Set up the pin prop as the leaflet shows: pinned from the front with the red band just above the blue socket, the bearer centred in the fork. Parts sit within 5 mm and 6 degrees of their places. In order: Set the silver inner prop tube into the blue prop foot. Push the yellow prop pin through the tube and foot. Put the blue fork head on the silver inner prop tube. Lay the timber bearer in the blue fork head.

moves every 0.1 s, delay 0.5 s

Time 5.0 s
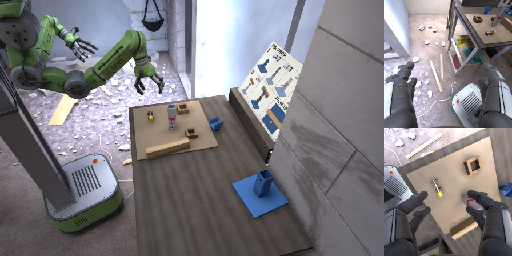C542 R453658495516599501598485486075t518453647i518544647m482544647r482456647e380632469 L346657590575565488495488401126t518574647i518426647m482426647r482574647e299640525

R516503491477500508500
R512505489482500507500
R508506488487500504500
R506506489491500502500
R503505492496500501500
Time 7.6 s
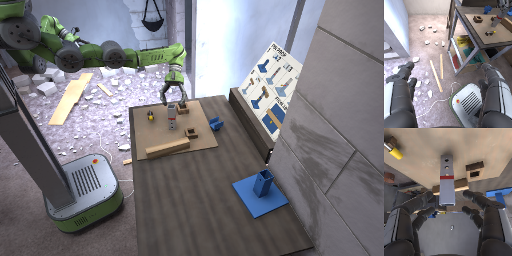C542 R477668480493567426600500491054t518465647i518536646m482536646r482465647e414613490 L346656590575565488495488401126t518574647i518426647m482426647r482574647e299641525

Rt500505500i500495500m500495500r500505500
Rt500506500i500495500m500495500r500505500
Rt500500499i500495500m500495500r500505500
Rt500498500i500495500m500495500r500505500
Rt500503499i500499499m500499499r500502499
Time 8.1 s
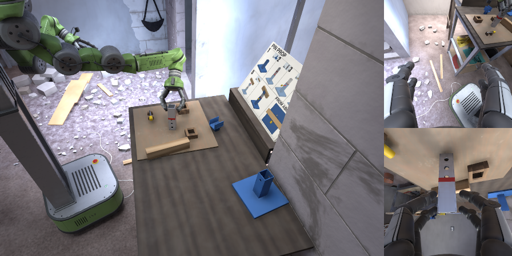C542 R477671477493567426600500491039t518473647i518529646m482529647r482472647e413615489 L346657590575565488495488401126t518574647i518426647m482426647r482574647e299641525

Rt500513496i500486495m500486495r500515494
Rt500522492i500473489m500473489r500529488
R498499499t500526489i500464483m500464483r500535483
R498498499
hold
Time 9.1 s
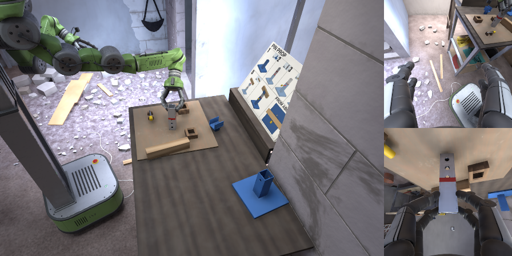C542 R476671477493567426600500491027t518479646i518522646m482522646r482479646e413616489 L346657590575565488495488401126t518574647i518426647m482426647r482574647e299641525

R498477506500491499500 L486504549511505505500t500493500i500511500m500511500r500489500
R498476510500485499500 L487505555515506507500t500495500i500511500m500511500r500489500
R497477515500478499500 L490504554518508510500t500495500i500511500m500511500r500489500
R497478520500473498500 L492503548520510513500t500494500i500511500m500511500r500489500
R498480524500470498500 L493502538521511516500t500492500i500511500m500511500r500489500
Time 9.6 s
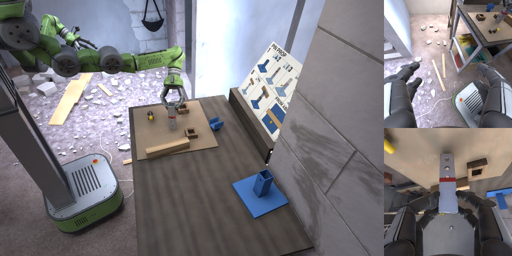C542 R476667477495567426600499493027t518479646i518522646m482522646r482479646e412615488 L344657597574567489493492401109t518563647i518438647m482438647r482562647e299641530

R498482526500468499500e469512494 L494501529519511517500t500491500i500512500m500512500r500488500
R498484528500467499500 L494500522516511518500t500491500i500512500m500512500r500488500
R498486529501467499500 L494499517513511519500t500491500i500505500m500505500r500495500e508495514
R498487530501467499500e486507494 L494498512510511518500t500492500i500505500m500505500r500495500e508489509
R498487530501466500500e479513488 L493498509508511518500t500490500e508489507
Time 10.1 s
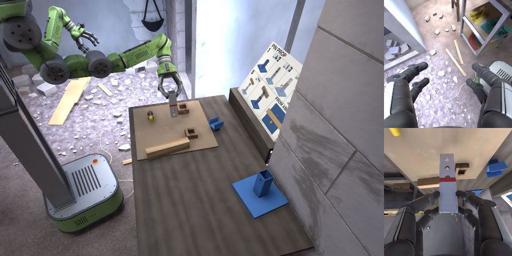C542 R477655487530568433593496537027t518479646i518522646m482522646r482479646e394622486 L337661627557582502474521406080t518551647i518456647m482456647r482544647e299643556

R497489530501466500500e482512487 L492498508507510517500t500498499i500506499m500506499r500494499
R497489530501467500500e487507489 L492498507505509516500t500490498i500518496m500518496r500482496
R498488531501467501500e492503491 L492498507503508516500t500497500i500500499m500500499r500500499
R498488532501466502500e497500493 L492498507502508515500t500491499i500507499m500507499r500493499
R498488532501467502500 L491498508502508514500t500501501i500491502m500491502r500509502
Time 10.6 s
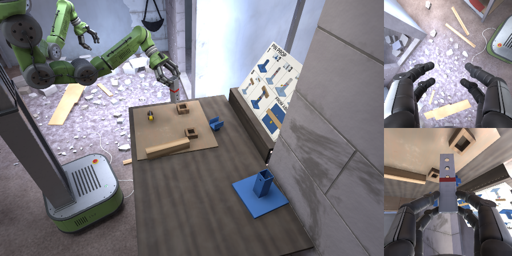C542 R477647505564568465552495585027t518479646i518522646m482522646r482479646e380628480 L333661637528595512446526420055t518537647i518467647m482467647r482533647e303640563

R498487533501468502500 L490498509502507513500
R498487532501469503500 L490499511501506511500
R499486530501472503500 L490498513501505509500
R499488525501479502500 L492499512500503507500
R499490519501486502500 L494500510500502505500
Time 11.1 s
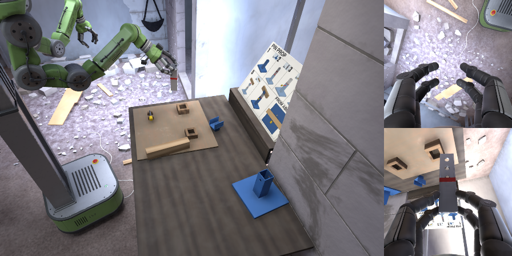C542 R476641524571570510492494600027t518479646i518522646m482522646r482479646e376630476 L328661642502599515428512432038t518529646i518475646m482475646r482525645e307637568

R499494511500492502500 L495499507
R499496504t500525489r500533485 L497499503
R499497500501499500500
hold
hold
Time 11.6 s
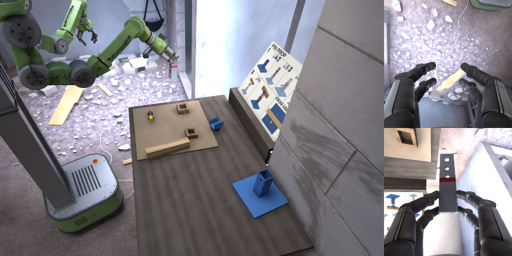C542 R475635540558572538452493587027t518479646i518522646m482522646r482479646e381626477 L324661648489598516422501438048t518532647i518468647m482468647r482532647e309636573

hold
hold
hold
L499498498
R500499498
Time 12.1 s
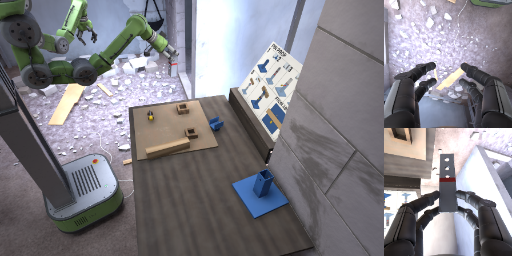C542 R475634542555573541447492585027t519479646i518522646m482522646r482479646e384625478 L323661650488598516421500438048t518532647i518468647m482468647r482532647e310636575

hold
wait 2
B500498499
B500494498
B500488496
R500499496 B500481493
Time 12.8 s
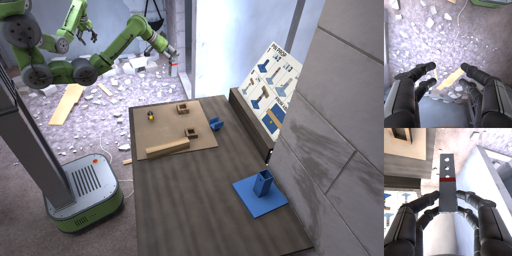C542 R475634542555573541447492585027t519479646i518522646m482522646r482479646e384625478 L323661649488598516421500438048t518532647i518468647m482468647r482532647e310636575

B500474490
B501468488
B501462486
B500457483
B500452481
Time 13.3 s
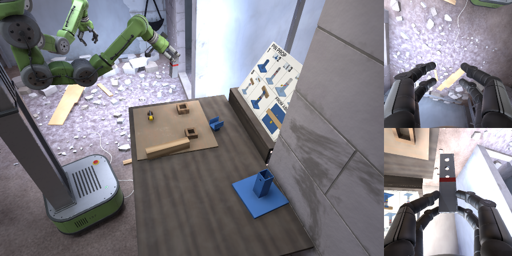C542 R478634537556573540449492585027t519479646i518522646m482522646r482479646e386625473 L327661646488598516420500439048t518532647i518468647m482468647r482532647e313636570

B500448480
B500443479
B500439477
B500437476
B500434475
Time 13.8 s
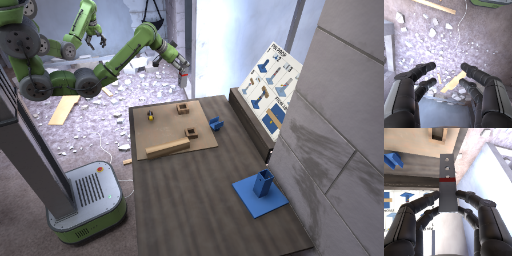C542 R491635512557573537453492588027t519479646i518522646m482522646r482479646e394625456 L346661628489598517417500444048t518532647i518468647m482468647r482532647e326636557

B500432474
B500431474
B500431473
B500430473
B500431474
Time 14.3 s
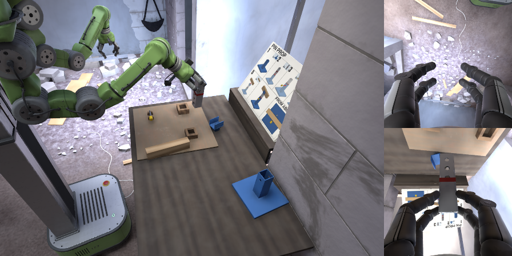C542 R510635468560573532461492592027t519479646i518522646m482522646r482479646e408625422 L375661597490598518413500451048t518532647i518468647m482468647r482532647e348636528

B500432474
B500434475
B500436476
B500439477
B500443478
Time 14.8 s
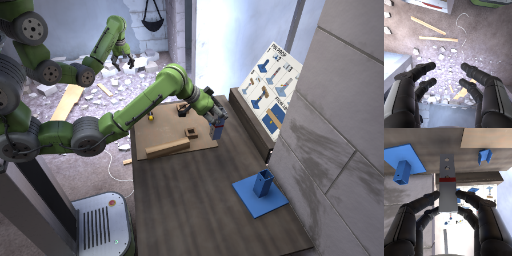C542 R527634415563573526470492595027t519479646i518522646m482522646r482479646e421625380 L406661557492598519408500460048t518532647i518468647m482468647r482532647e372636492

B500447480
B500452482
L498500501 B500457483
B500462485
B500468488
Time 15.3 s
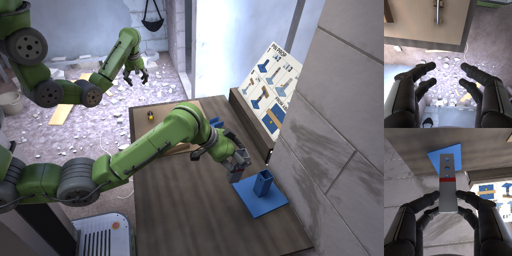C542 R538635361566573520480492598027t519479646i518522646m482522646r482479646e430625333 L432661514494598520405500469048t518532647i518468647m482468647r482532647e394636449

B501474491
Ri500465483r500532486 B501480493
B500487495
B500494497
hold
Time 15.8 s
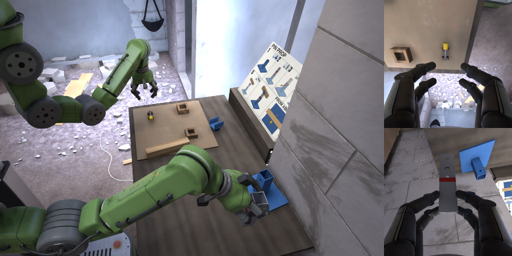C542 R542635328567573516486492599027t519479646i518522646m482522646r482479646e433625307 L446660487495598520403500475048t518532647i518468647m482468647r482532647e403636424

hold
hold
hold
hold
hold
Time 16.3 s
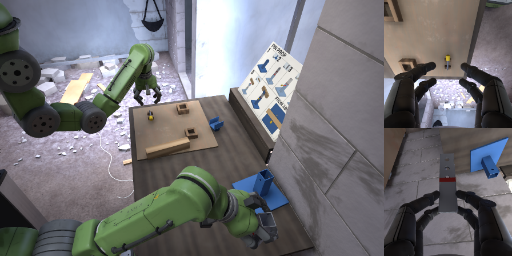C542 R543635319567573515487492599027t519479646i518522646m482522646r482478646e433625299 L449661480495598520403500477048t518532647i518468647m482468647r482532647e406636418

R498501499 L499501499
R498507500e501508500 L499508499e501509500
R499515500e501516500 L499516500e501516500
R499521499e501521500 L499522500e500522500
R499523499e500522500 L499524499e500524500
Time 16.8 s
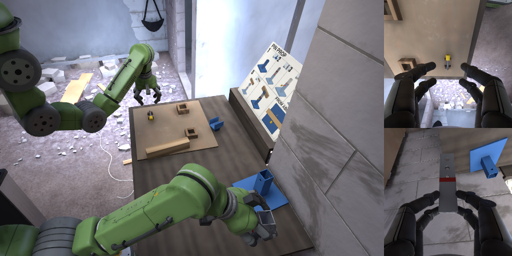C542 R543635319567573515487492599027t519479646i518522646m482522646r482478646e433625300 L449661480495598520403500477048t518532647i518468647m482468647r482532647e406636418

R499523499e500522500 L499523499e501524500
R499521499e501522500 L499521499e501523500
R498520499e501522500 L499520499e501522500
R498519499e501522500 L499521499e501521500
R499516499e502520500 L499518499e501519501
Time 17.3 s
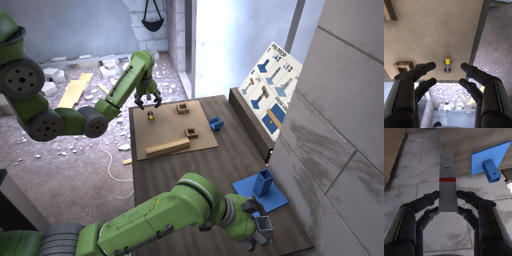C542 R543643319567573514488492599027t519479646i518522646m482522646r482478646e433631299 L449669480495598520403500477048t518532647i518468647m482468647r482532647e406642418

R499510499e503515500 L499511499e501513501
Le501506501
hold
L498498500
hold
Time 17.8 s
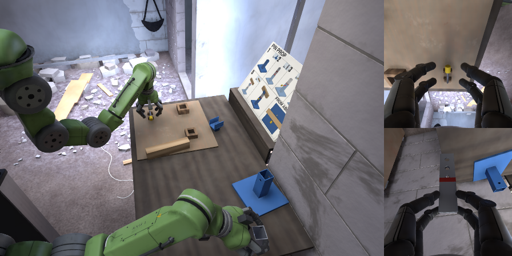C542 R543656319567573514487492599027t519479646i518522646m482522646r482478646e433646299 L449682480495598520403500477048t518532647i518468647m482468647r482532647e406657418

hold
L503496500t500495500i500505500m500505500r500495500
L506494501
L506495502t500495500i500505500m500505500r500495500
L504497502t500499500i500501500m500501500r500499500
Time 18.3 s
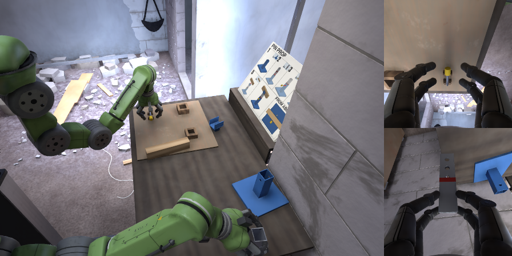C542 R543657319567573515487492599027t519479646i518522646m482522646r482478646e433647299 L449683480496598520403500477048t518532647i518468647m482468647r482532647e406658418

L502498501501500500500t500493498i500510497m500510497r500490497
Lt500497500i500502500m500502500r500498500
Lt500495499i500507499m500507499r500493499
Lt500490497i500514496m500514496r500486496
Lt500501501i500499501m500499501r500501501
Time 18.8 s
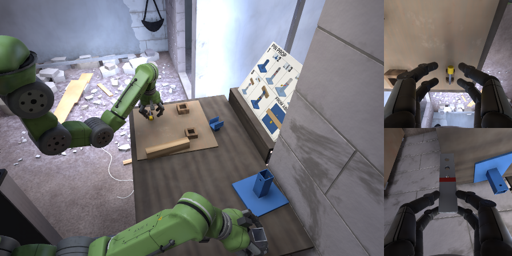C542 R543657319567573514487492599027t519479646i518522646m482522646r482478646e433647299 L451682481495598520403500477038t518527647i518473647m482473647r482527647e408657419

Re501501500 L497502500e498498499
Rt500526488 L495506500t500507502i500491503e497500499
L493512501e495506498
Re501498500 L492519502i500498500m500498500r500502500e494509498
L493522504e494508497
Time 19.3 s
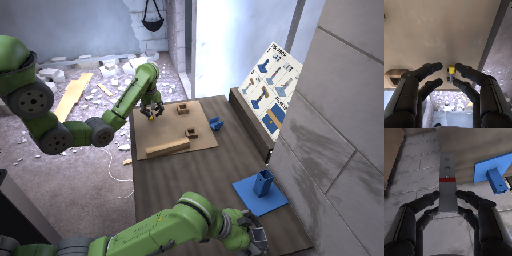C542 R543657319567573514487492599027t519479646i518522646m482522646r482478646e433647299 L452681482495598521403500477017t518517644i518485644m482485644r482515644e408657419

L496522504500500500500
L498519503
L499514502
L498508501
L499503500
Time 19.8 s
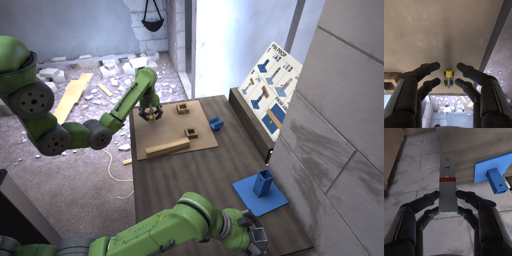C542 R543657319567573515487492599027t519479646i518522646m482522646r482478646e434648300 L449688483495598520403500477032t518524647i518476647m482477647r482523647e406659418

hold
L499499499
hold
hold
Lm500508500r500492500
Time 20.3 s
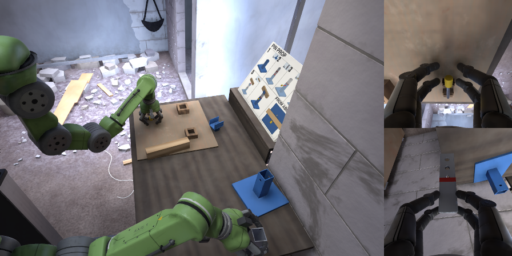C542 R543657319567573514487492599027t519479646i518522646m482522646r482478646e433647299 L449697484495598520403500477032t518524647i518476647m482476647r482524647e404662417

Lm500513496r500487496
Lm500513496r500487496
Lm500513495r500487495
Lm500513495r500487495
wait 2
Lm500512495
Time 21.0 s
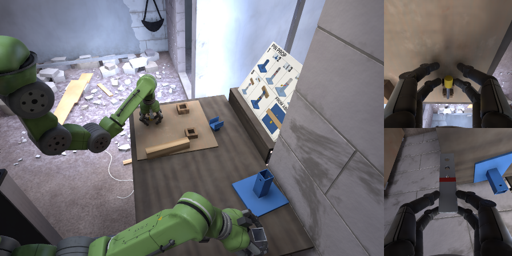C542 R543657319567573514487492599027t519479646i518522646m482522646r482478646e433647299 L448697484495598520403500477032t518524647i518476647m482484645r482516645e404662417

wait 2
R499498500 L499497500
R500498502m501466483r501532487 L499493499
R502496507 L500483498500500499500
R505493513499499500500 L502475495499502498500
R509488520498499499500 L509469485495506495500
R512486526498498499500 L517468474492510492500
R512483527498498499500 L524473463491514489500
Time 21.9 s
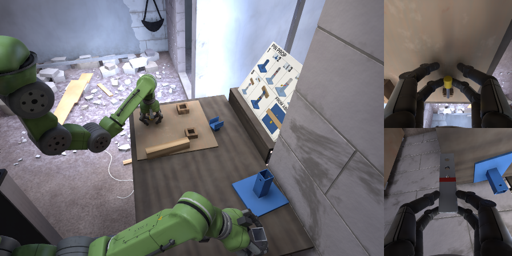C542 R543657320567573515487492599027t519479646i518522646m482522646r482478646e434647300 L449696484495598520403500477032t518524647i518476647m482486644r482515645e404662417

R511482525498498499500 L529481454490516487500
R510483523498497499500 L531487450489516486500
R510484521498497499500 L531491449489516485500
R509485520498497499500 L531495448490516485500
R508485519499497499500 L532497447491516485500
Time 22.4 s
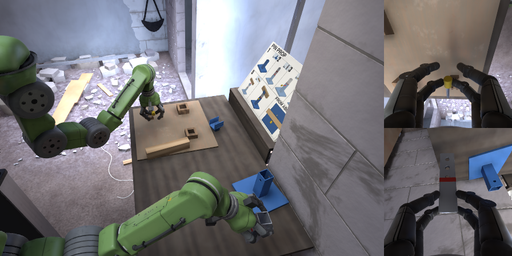C542 R549651332567573514485495599027t519479646i518522646m482522646r482478647e441642305 L456681474509599511401510490032t518524647i518476647m482486644r482515645e404654416

R508485518499497499500 L531499447491516484500
R507486518499497500500 L531500447491516484500
R507486518500497500500 L531501447492516484500
R507487518501496500500 L531501448492515484500
R507487518501496499500 L531502448492515484500
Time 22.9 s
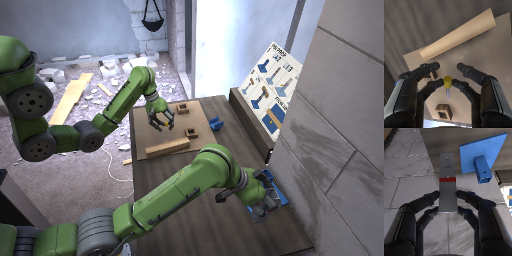C542 R554644343567573514480499598027t519479646i518522646m482522646r482478647e447636311 L473677449533594490407534513032t518524647i518476647m482486644r482515645e402653410

R506488518501496499500 L532502447492515484500
R506489519502496500500 L532502447492514484500
R506490519503496500500 L532503448493513485500
R507491520503496500500 L534503449493513485500
R507493520503496500500 L536503450493513484500
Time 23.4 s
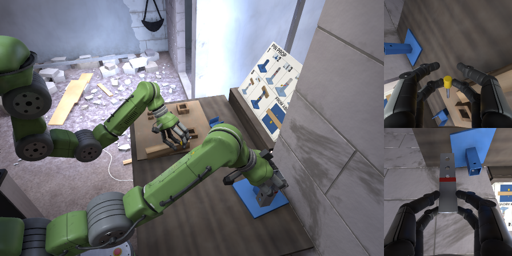C542 R559638353566573518474500597027t519479646i518522646m482522646r482478647e453628316 L491677420551579465427561531032t518524647i518476647m482486644r482515645e401660404

R507496521503495500500 L538503452493512484500
R507499522503495499500 L539502455493511485500
R507502522503496499500 L540500462493509487500
R506506520503497500500 L539500470495507489500
R505507516502498500500 L533499480497505491500
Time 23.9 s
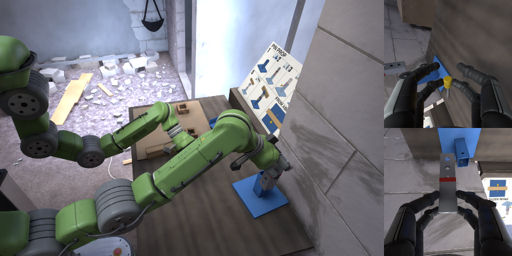C542 R564633366564572526467496594027t519479646i518522646m482522646r482478647e460620322 L512678389558555440459583537032t518524647i518476647m482486644r482515645e406665401

R503507510501498499500 L524498488498502494500
R500503505 L514498494
R498501502 L506499497500500499500
hold
hold
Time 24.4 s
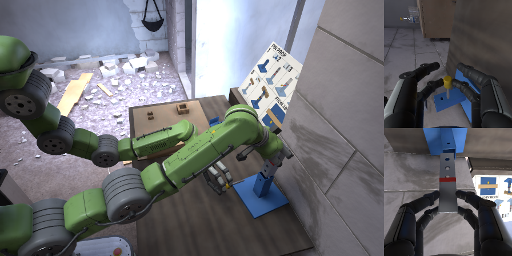C542 R568635377562571533461492592027t519479646i518522646m482522646r482478647e463616325 L532678371556537426482593533032t518524647i518476647m482486644r482515645e420663400

R499498499
hold
hold
R499500498500500501500
R499501498500500502500
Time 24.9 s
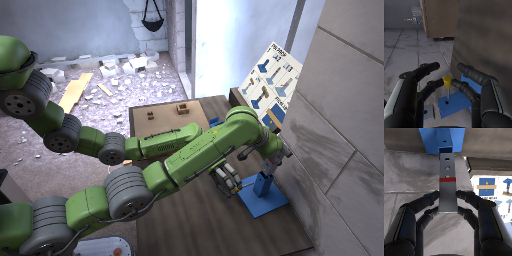C542 R569637380562570534459492591027t519479646i518522646m482522646r482478647e463616326 L538678369556534425486594532032t518524647i518476647m482486644r482515645e426660401

R499502498500500502500
R498503498i501465483m501466484r501532486
R498503499
R498503499
R499503499
